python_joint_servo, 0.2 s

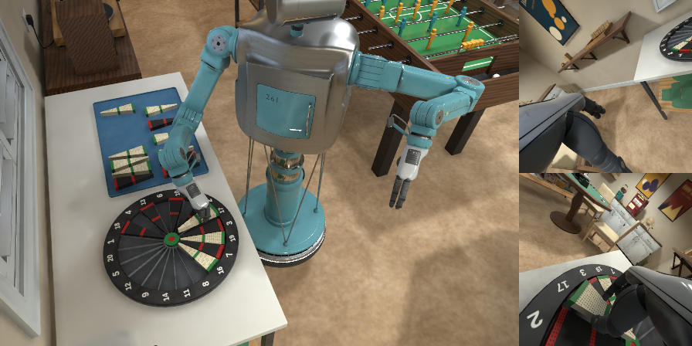R joints 29 21 -18 97 48 -81 -35, 495 -162 64, 0 0 -100, 53 85 -1, 18, tips 15 24 124, 16 68 125, 7 45 63. L joints -52 70 72 140 72 -73 33, 353 399 271, 0 0 -100, -100 0 0, 96, tips 15 12 123, 21 -106 124, 4 -106 125. Torso joints 303. Base. Camera 1184 244 1149, -64 -20 -74, -32 95 3
right.servo_j([0.499, 0.361, -0.306, 1.697, 0.845, -1.409, -0.615])
right.gripper.move(0.018)
right.move_thumb(0.015, 0.024, 0.124)
right.move_index(0.016, 0.068, 0.125)
right.move_middle(0.007, 0.045, 0.063)
left.servo_j([-0.913, 1.228, 1.258, 2.445, 1.263, -1.274, 0.571])
left.gripper.move(0.096)
left.move_thumb(0.015, 0.012, 0.123)
left.move_index(0.021, -0.106, 0.124)
left.move_middle(0.004, -0.106, 0.125)
torso.move(0.303)
base.move(0.000, 0.000, 0.000)

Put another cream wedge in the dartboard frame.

right.servo_j([0.493, 0.361, -0.305, 1.695, 0.843, -1.400, -0.621])
right.gripper.move(0.002)
right.move_thumb(0.015, 0.032, 0.122)
right.move_index(0.016, 0.061, 0.124)
right.move_middle(0.007, 0.046, 0.063)
